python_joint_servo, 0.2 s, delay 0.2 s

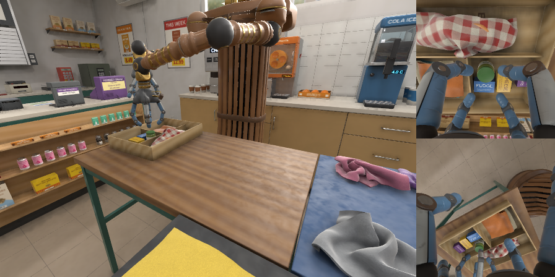R joints 91 80 -92 136 82 -96 -61, 442 -425 228, 0 0 -100, -27 96 0, 135, tips 0 -78 179, 146 0 157, 0 77 179, -146 0 158. L joints -1 86 -104 83 87 -75 -47, 609 -200 120, 0 0 -100, 66 75 0, 75, tips 0 48 178, 47 0 179, 0 -47 179, -48 0 179. Torso joints 396. Base. Camera 1230 616 391, -77 -53 -36, -57 82 -2
right.servo_j([1.585, 1.401, -1.599, 2.371, 1.426, -1.669, -1.061])
right.gripper.move(0.135)
right.move_thumb(0.000, -0.078, 0.179)
right.move_index(0.146, 0.000, 0.157)
right.move_middle(0.000, 0.077, 0.179)
right.move_ring(-0.146, 0.000, 0.158)
left.servo_j([-0.009, 1.499, -1.819, 1.451, 1.523, -1.313, -0.821])
left.gripper.move(0.075)
left.move_thumb(0.000, 0.048, 0.178)
left.move_index(0.047, 0.000, 0.179)
left.move_middle(0.000, -0.047, 0.179)
left.move_ring(-0.048, 0.000, 0.179)
torso.move(0.396)
base.move(0.000, 0.000, 0.000)

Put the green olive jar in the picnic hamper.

right.servo_j([1.595, 1.405, -1.590, 2.379, 1.436, -1.673, -1.064])
right.gripper.move(0.145)
right.move_thumb(0.000, -0.082, 0.179)
right.move_middle(0.000, 0.081, 0.179)
left.servo_j([0.024, 1.523, -1.797, 1.500, 1.534, -1.339, -0.810])
left.gripper.move(0.086)
left.move_thumb(0.000, 0.053, 0.178)
left.move_index(0.053, 0.000, 0.179)
left.move_middle(0.000, -0.053, 0.179)
left.move_ring(-0.053, 0.000, 0.179)
